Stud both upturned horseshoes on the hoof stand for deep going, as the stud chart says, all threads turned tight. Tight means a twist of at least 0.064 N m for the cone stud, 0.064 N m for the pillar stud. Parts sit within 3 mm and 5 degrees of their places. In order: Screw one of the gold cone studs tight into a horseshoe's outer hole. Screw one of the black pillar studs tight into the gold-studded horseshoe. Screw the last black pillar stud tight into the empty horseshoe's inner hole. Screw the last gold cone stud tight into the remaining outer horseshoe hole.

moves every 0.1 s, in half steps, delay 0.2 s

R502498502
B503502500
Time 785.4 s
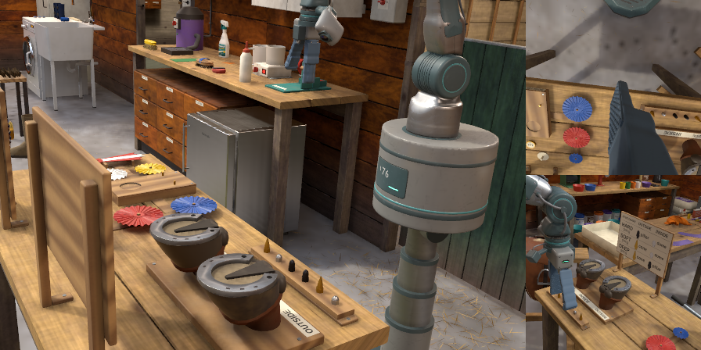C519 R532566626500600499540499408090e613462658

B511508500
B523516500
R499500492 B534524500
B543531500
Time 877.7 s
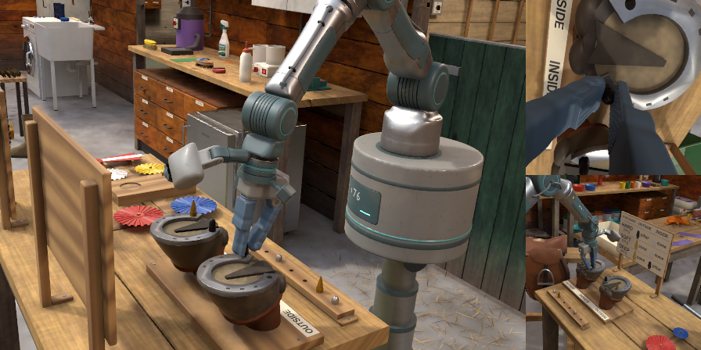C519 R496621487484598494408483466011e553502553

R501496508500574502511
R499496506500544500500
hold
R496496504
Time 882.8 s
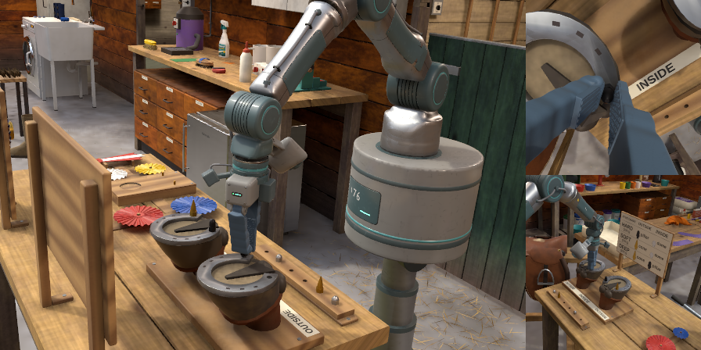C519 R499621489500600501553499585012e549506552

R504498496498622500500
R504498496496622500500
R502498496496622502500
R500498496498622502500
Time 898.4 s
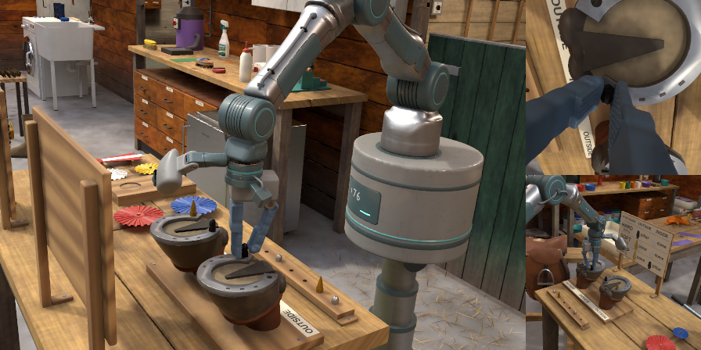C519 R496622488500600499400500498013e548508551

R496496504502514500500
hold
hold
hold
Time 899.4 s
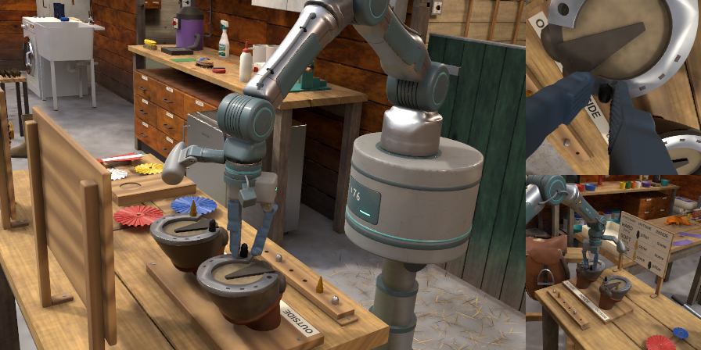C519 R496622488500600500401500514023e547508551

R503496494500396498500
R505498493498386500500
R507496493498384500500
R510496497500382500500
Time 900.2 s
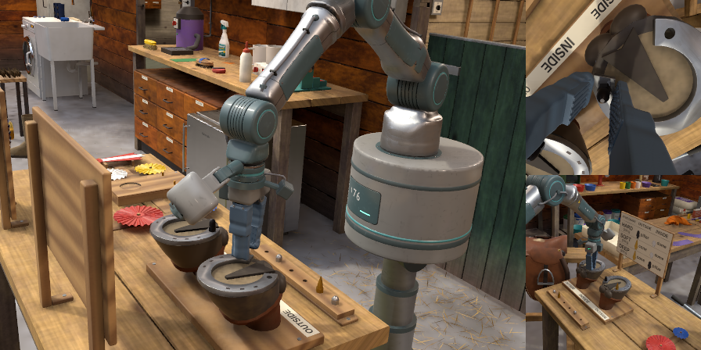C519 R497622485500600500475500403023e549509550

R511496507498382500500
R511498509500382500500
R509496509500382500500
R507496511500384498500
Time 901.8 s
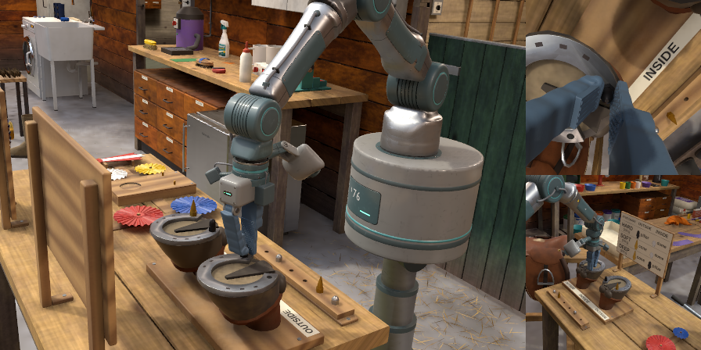C519 R499622489501600500561499579012e549506552

hold
R502498502498524502500
R504498500498552502500
R504498498498584502500
R504498498498606502500
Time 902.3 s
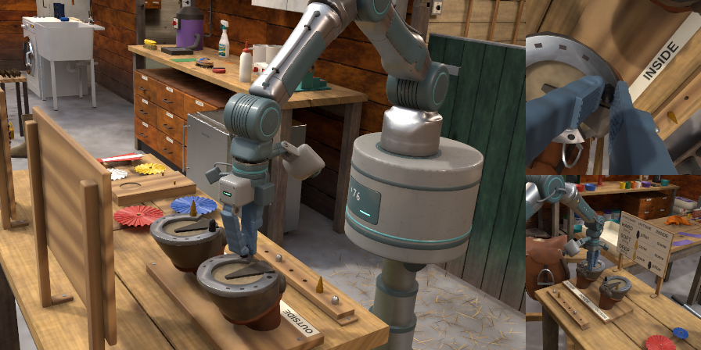C519 R499622489500600501570499572012e549506552

R504498496498618502500
R502498496498620502500
R500498496498620502500
R500498496498620502500
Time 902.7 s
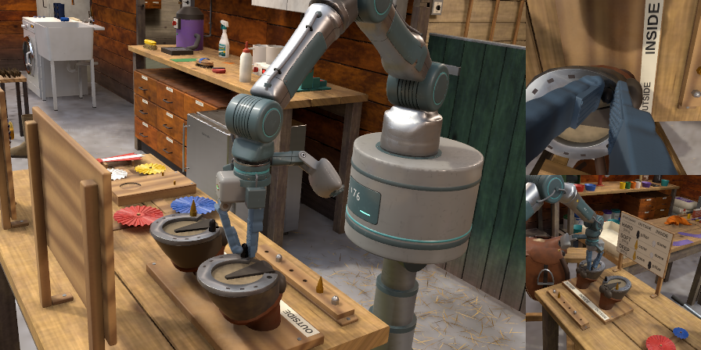C519 R499622488501600501600499504012e549507551

R498498496498620502500
R496498496498620504500
R496498498500620504500
R494498499500620504500
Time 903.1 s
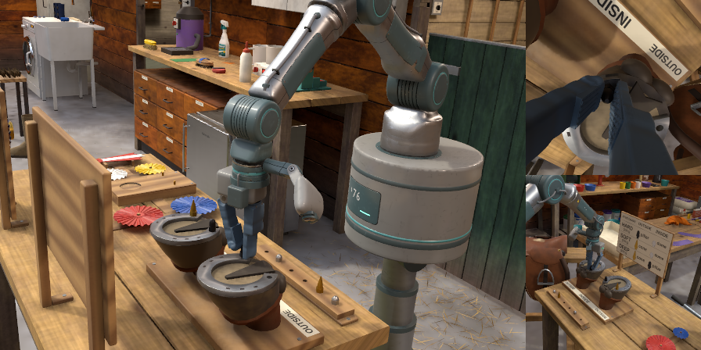C519 R499622487502600500568499427012e549508551

R494498501500622502500
R494498503500620502500
R494498505500618502500
R494498505500614502500
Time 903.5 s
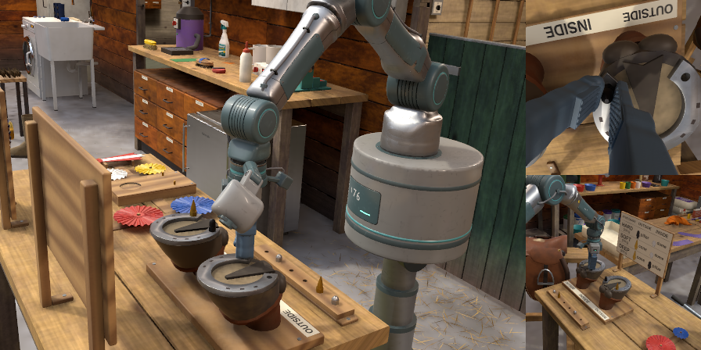C519 R498622486501600499488499401012e548509551

R497498506502606502500
R499498506502594500500
R499498506502582500500
R501498506500570500500
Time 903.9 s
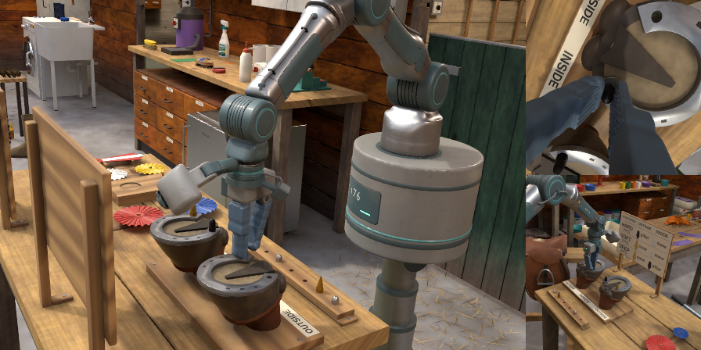C519 R497622487500600499421499438012e548508551

R501498506500560500500
R500498504502554500500
R500498504502546498500
R500498504500540498500
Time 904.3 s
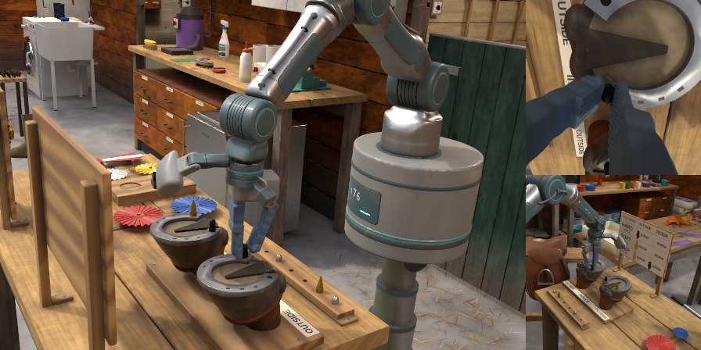C519 R496622488499600499402499482012e548508551

R500498504500536500500
R502498504500530500500
R502498504500518498500
hold
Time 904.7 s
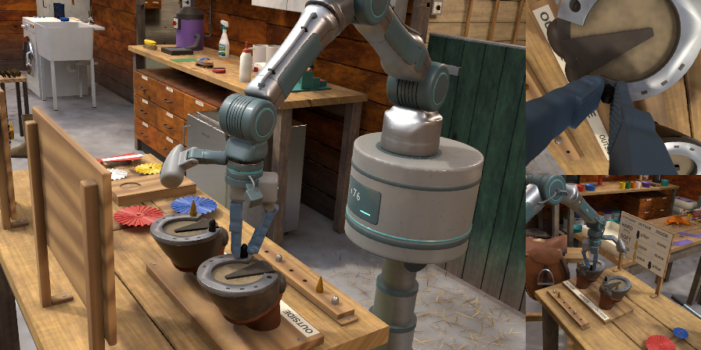C519 R496622488499600500401499510012e548508551

hold
R502498502500500498512
hold
hold
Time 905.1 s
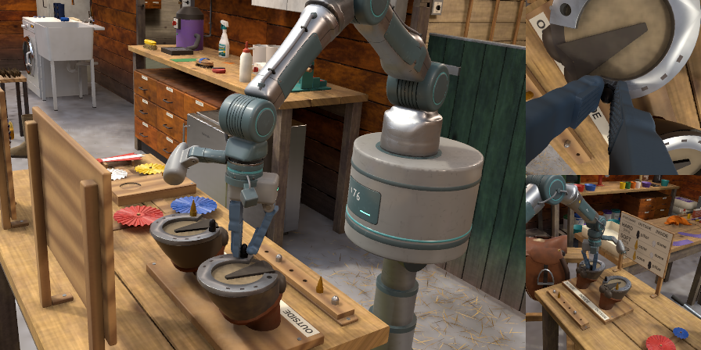C519 R496622488500600499401500515013e548508551

hold
R502496504500500500500
R500490504
R496484504500496500500
R496476502500476500500
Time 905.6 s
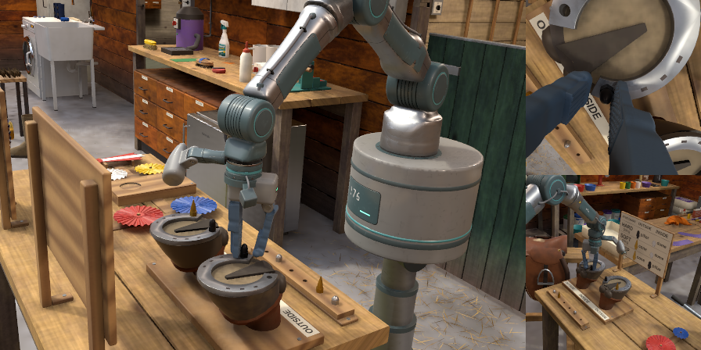C519 R496622488500600500401500515025e548508551

R498470498500450502500
R502460496500420504500
R508454497498398504500
R524452504498386502500
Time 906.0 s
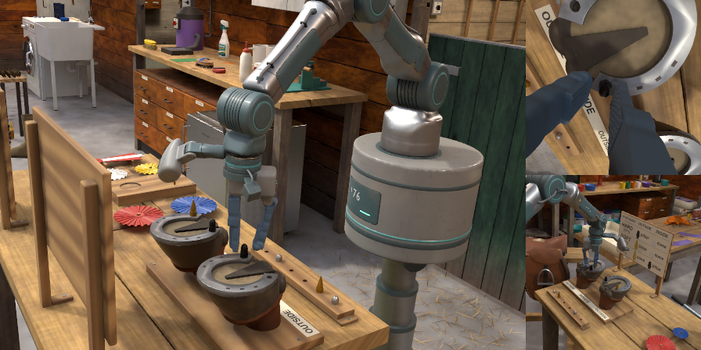C519 R495618487499600500400499491025e549506552

R539456510498382502500
R554470517496382502500
R560484522496384502500
R565494526496384500500
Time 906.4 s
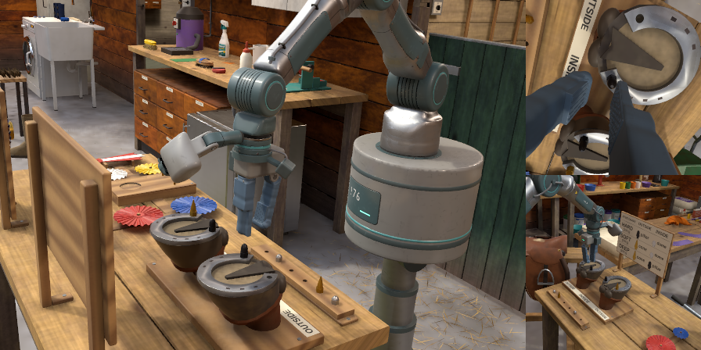C519 R501609488498600497438496422025e555497556

R567496528496384498500
R567498532496384496500
R568500534496384496500
R566506534498384496500
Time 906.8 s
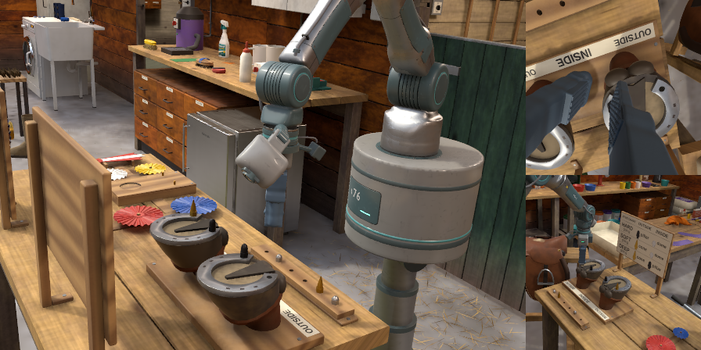C519 R514608493501600493516493402025e561489561

R562510536498384496500
R558518537499384494500
R554524535499384494500
R547534534501384494500
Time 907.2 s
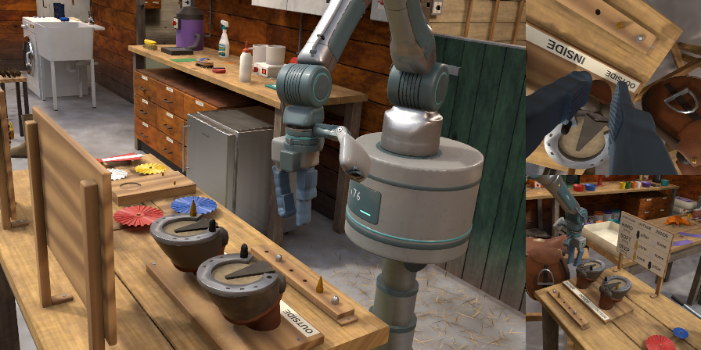C519 R527610500507600494584490446025e564485563

R541540532501384494500
R533546529501384494500
R525548526502384496500
R516552523504384496500
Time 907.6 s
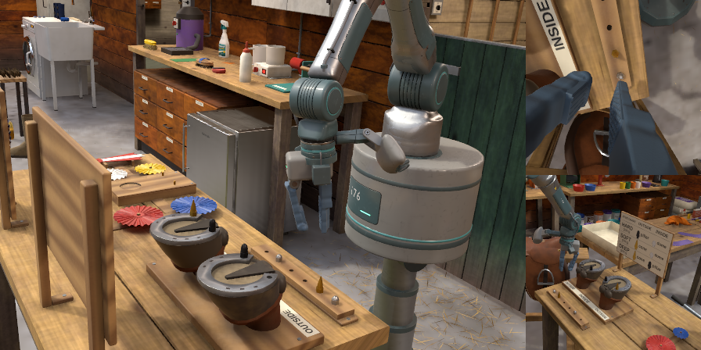C519 R536618506512599503596487525025e565487560

R510554519506384497500
R503556514506384497500
R499554510504384498500
R497546506504384500500
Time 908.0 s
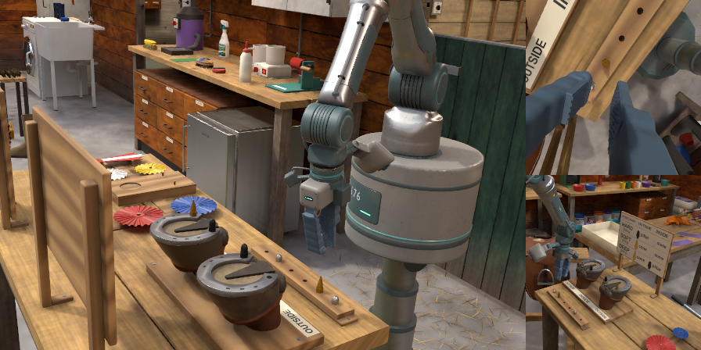C519 R539630510507599514545484588025e565494552

R494536505504388502500
R494524501502406502500
R496514500502430502500
R498506502500462502500
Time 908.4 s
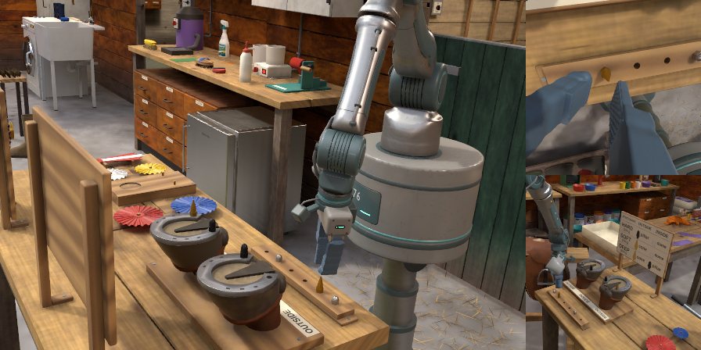C519 R538639510494598518468481593025e566498547

R500502502500486502500
hold
hold
R501512506
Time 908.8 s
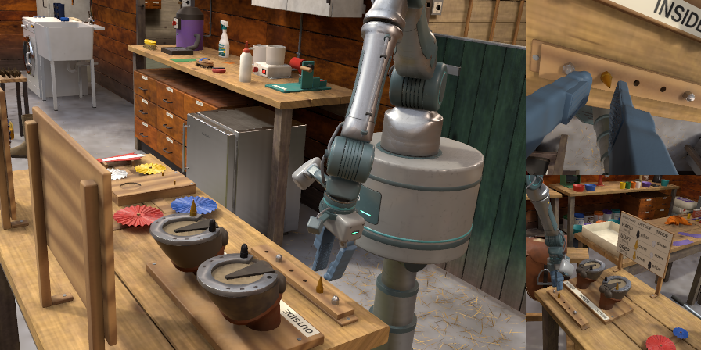C519 R537641510489598517446480582025e567499547

R499526508500502500500
R497536510
R497536508498502500500
R499532508
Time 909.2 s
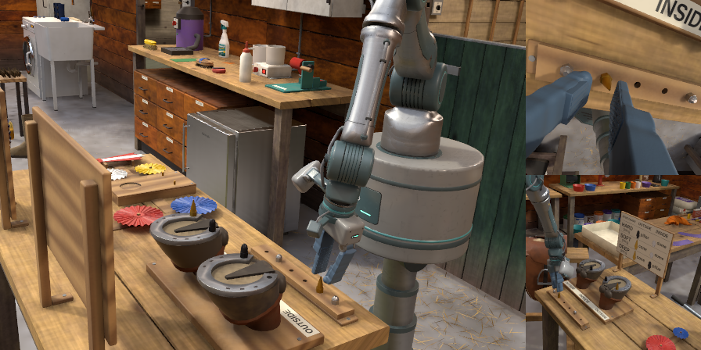C519 R537645511489598517447480582025e566502545

R501522506
R500514502
R502508502
hold
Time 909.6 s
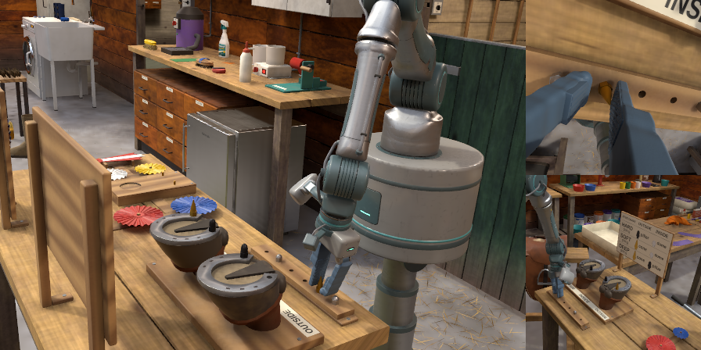C519 R536651512490598516447480583025e564505543

hold
hold
R500498502500500500476
hold
hold
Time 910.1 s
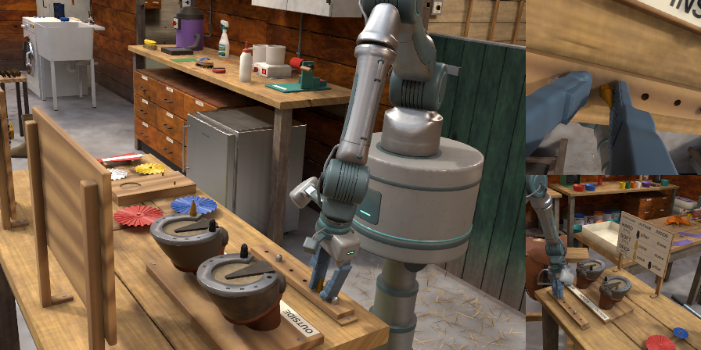C519 R536652512489598516447481583025e564506542

R502498502
hold
hold
hold
hold
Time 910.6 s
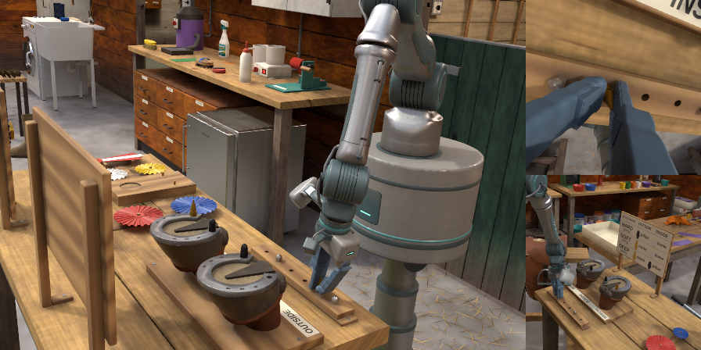C519 R536652511489598517447480583010e564506542

R500488502
R500474502
R500454502
R500434502
R498412498
R493394491
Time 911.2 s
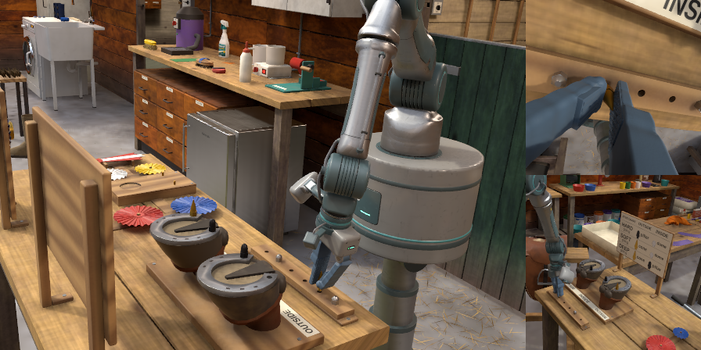C519 R536646511489598516447481583010e566500546

R486384479
R477384466
R467394449
R458410434
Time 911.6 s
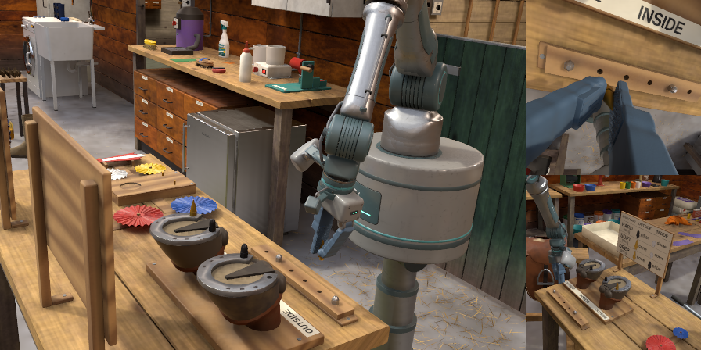C519 R534625508489598516447481583010e570489554

R446434417
R439456405500500502500
R436480402
R439496403
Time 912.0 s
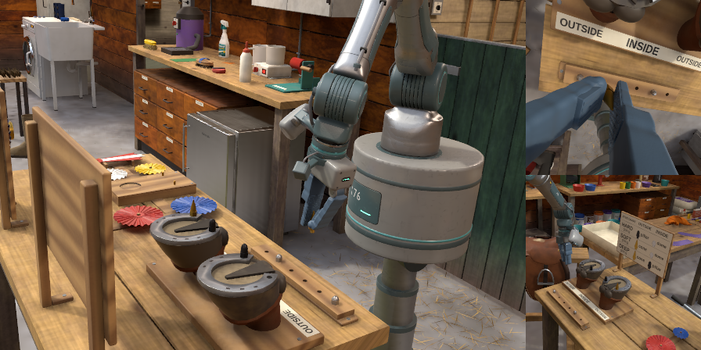C519 R525608493490598517447481583010e567494551

R446508417
R458516436
R472522460
R486524481
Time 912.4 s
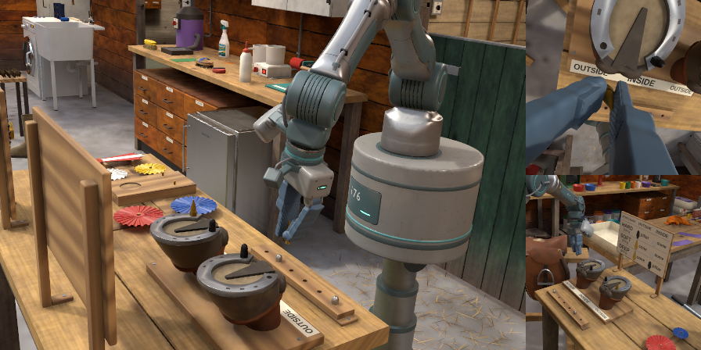C519 R513607474490598517447480582010e561511540

R495516494
hold
hold
hold
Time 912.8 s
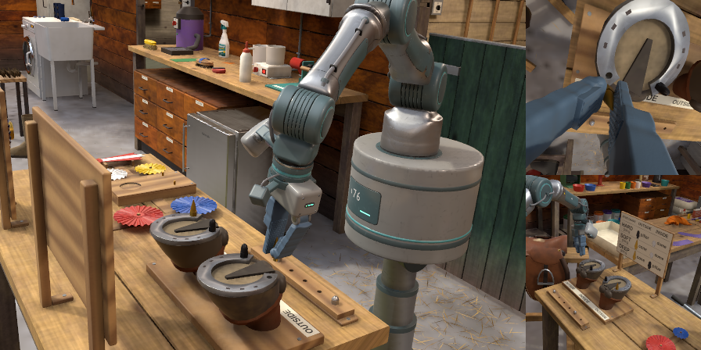C519 R511611470489598517447480583010e560515538

R497510506502500500500
R493522511502498502500
R491530513
R493526513
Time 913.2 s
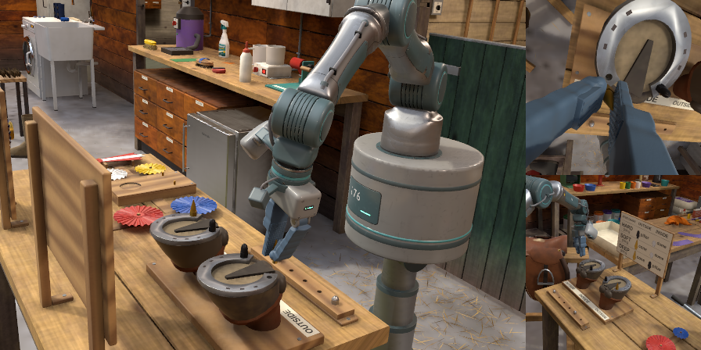C519 R510614470489598517447479582010e559517538

R497522510
R501516506
R500510504
R500504504
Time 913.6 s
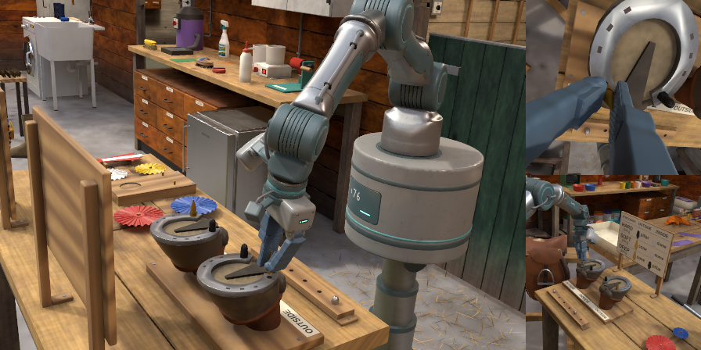C519 R509619472488598517447479582010e558519537

R500500504
hold
hold
R502496504500524500500
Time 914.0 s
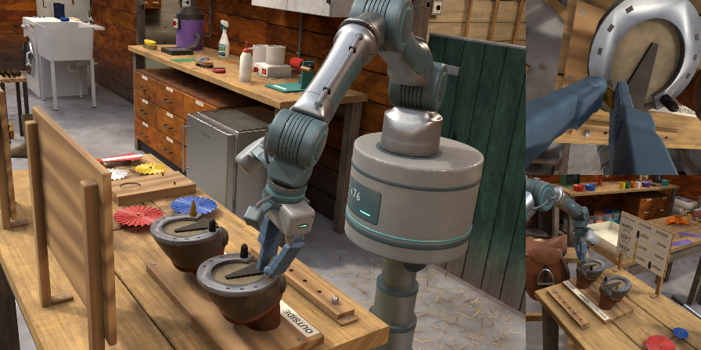C519 R508621472488598517447479582010e558519537

R505496506500550500500
R507496505500580500500
R509496505498602500500
R508496503498614500500
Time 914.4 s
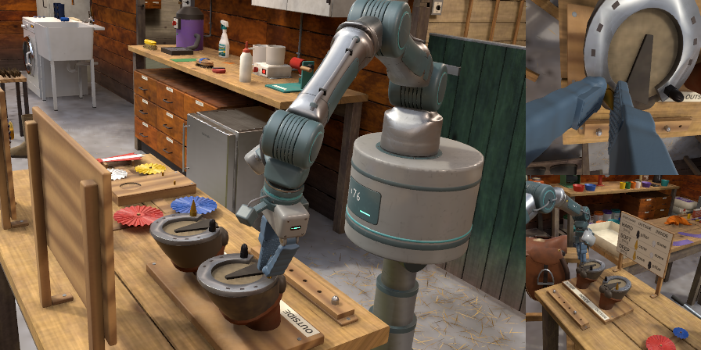C519 R509620472495598521475479595010e556523536

R508496501498614500500
R508496499500614500500
R508496499500616502500
R508498497498616502500
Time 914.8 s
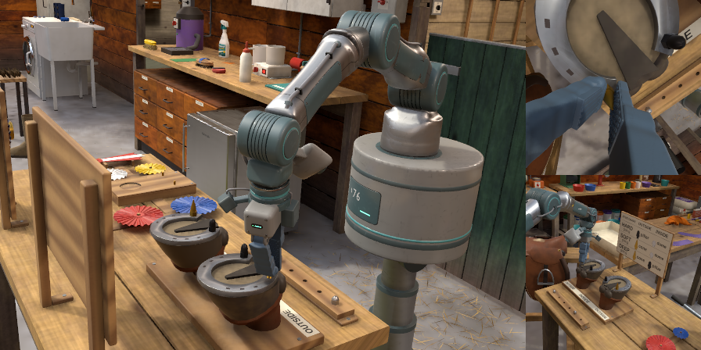C519 R511620472512598518552479583010e551528537

R506498495498616502500
R506498495498614500500
R503498494498614500500
R501498494498614500500
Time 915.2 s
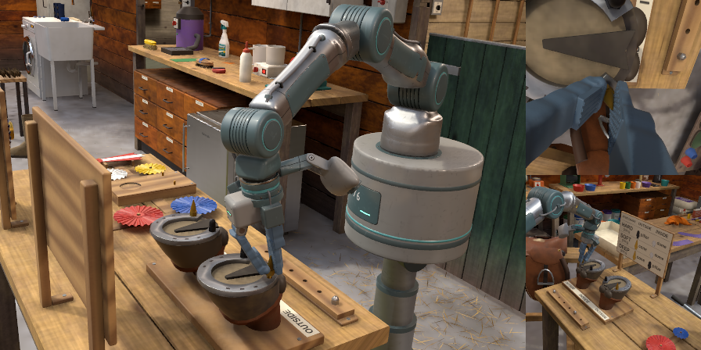C519 R512620470521598504596479518010e549523541

R499498494500614500500
R497498494500614500500
R495498494500614502500
R496498496498614502500
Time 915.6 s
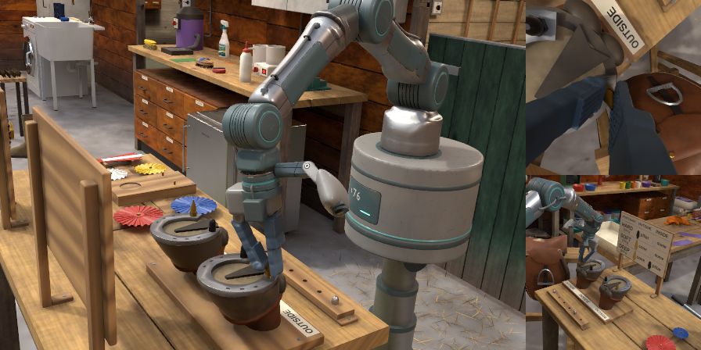C519 R511621469517598487578478442010e550514545

R494498499498614502500
R494498499500616500500
R492496501500614500500
R494496503498610500500
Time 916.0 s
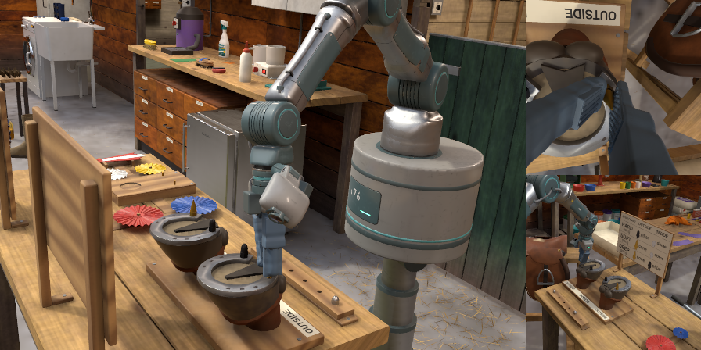C519 R510621468502598479510479403010e554507548

R494496505498606500500
R494496505500604500500
R495496507500604500500
R497496508500608500500
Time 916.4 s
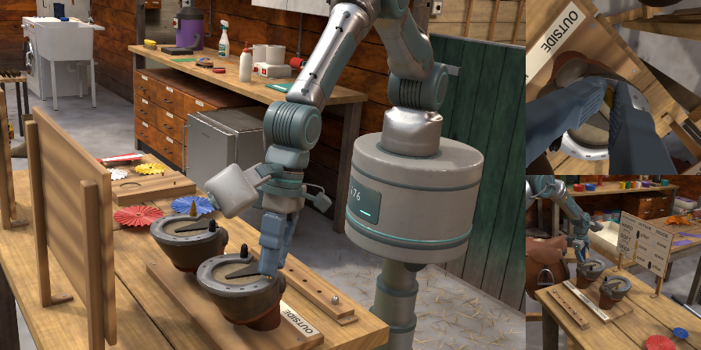C519 R508621468487598483439479423010e558505547

R497496508498612500500
R499496508500600500500
R499496508500578502512
R499496506500550500500
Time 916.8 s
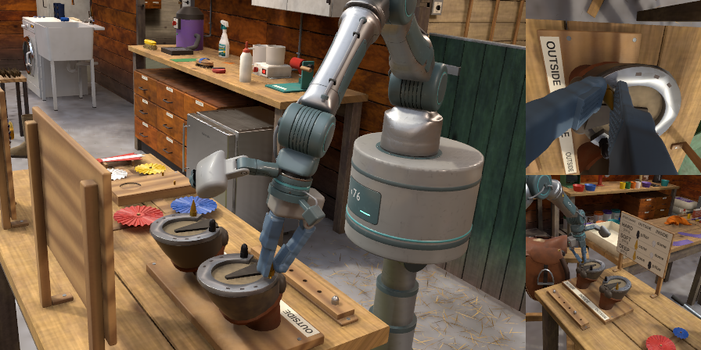C519 R508621470479598496403479486010e560508543

R496496504500522500500
R496496504
hold
R500496504500500500500
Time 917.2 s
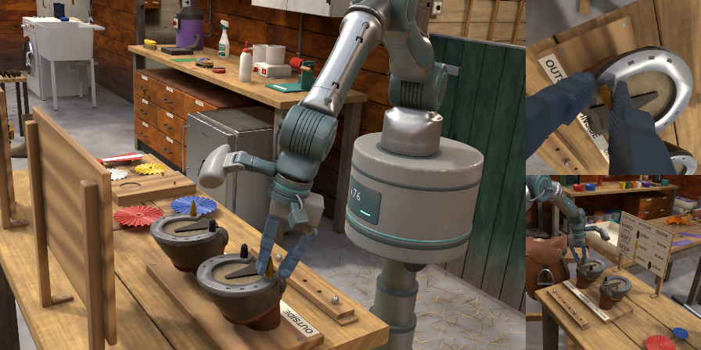C519 R507621470479598501403479508022e560510541

hold
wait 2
R500496500500476498500
R500496498502448496500
R502496496503418492500
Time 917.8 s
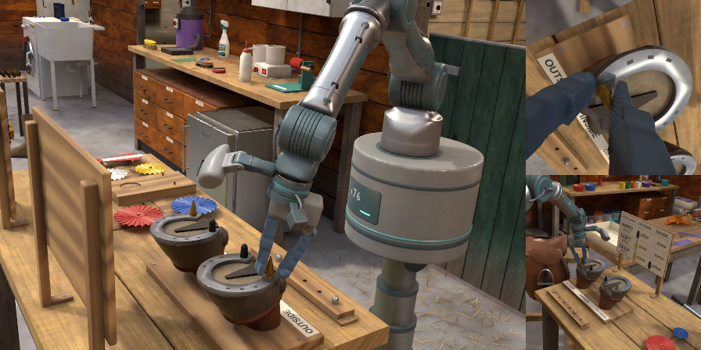C519 R507621470479598501402479507022e560510542

R504498496503396488500
R508498495505382487500
R510498495507378489500
R512498495509378491500
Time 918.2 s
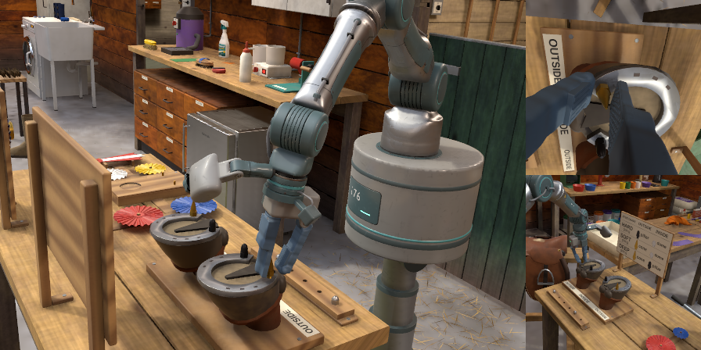C519 R507621468488599493416486448022e557509544

R512498497511378493500
R512496501512376497500
R513498505512376499500
R511496507508376501500
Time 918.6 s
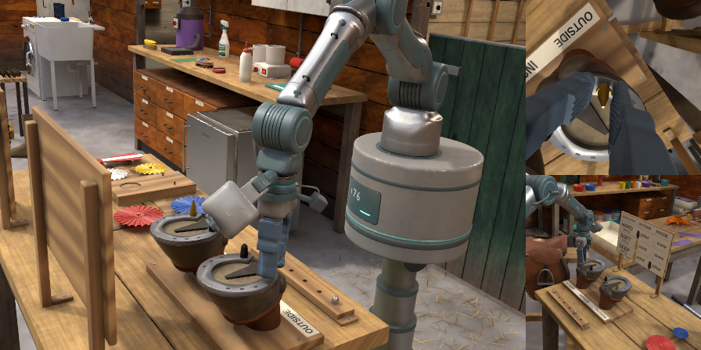C519 R509621467499600495486495401022e555514542

R511498509504378500500
R509496511502378500500
R507496511500378500500
R505496512500378500500
